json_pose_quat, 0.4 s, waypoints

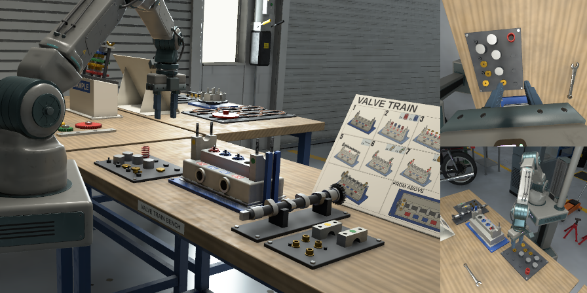R 453 452 986, 0 0 -100, 95 33 -1, 44. Base. Camera 50 -1123 1244, 34 92 -21, 94 -34 4
{"arm": {"position": [0.453, 0.452, 0.986], "rotation": [0.001, -0.580, -0.815, 0.003], "gripper": 0.044}, "base": [0.000, 0.000, 0.000]}

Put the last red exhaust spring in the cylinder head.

{"arm": {"position": [0.419, 0.552, 0.922], "rotation": [0.001, -0.580, -0.815, 0.001]}}
